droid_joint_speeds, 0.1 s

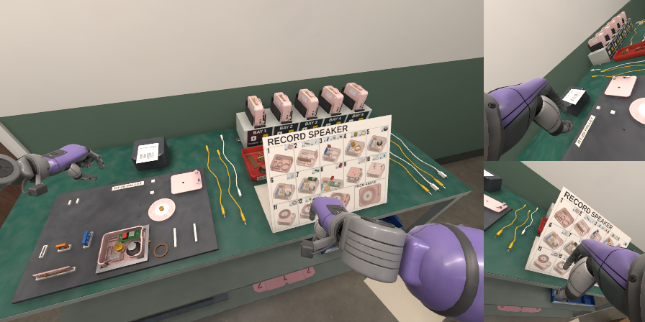R joints 51 57 -75 136 10 -80 79, 366 -151 148, 10 0 -99, 99 1 10, 26, tips 15 18 125, 15 75 125, 6 44 74, -10 40 66. L joints 16 64 -9 80 95 -32 -38, 493 467 161, 31 -7 -95, -92 23 -32, 10, tips 15 -29 124, 15 -64 125, 6 -44 74, -10 -40 66. Torso joints 523. Base. Head 5 45. Camera 105 2 622, 71 6 -70, 8 -100 0

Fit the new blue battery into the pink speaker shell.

[-0.01, 0.05, 0.01, -0.02, 0.02, 0.08, 0.00, 0.72, 0.000, 0.000, 0.000, 0.000, 0.000, 0.000, 0.000, 0.000, 0.000, 0.000, 0.000, 0.000, 0.00, 0.03, -0.04, 0.07, -0.08, 0.04, 0.12, 0.90, 0.000, 0.000, 0.000, 0.000, 0.000, 0.000, 0.000, 0.000, 0.000, 0.000, 0.000, 0.000, 0.000, -0.008, 0.126, 0.35, 0.00, 0.00]
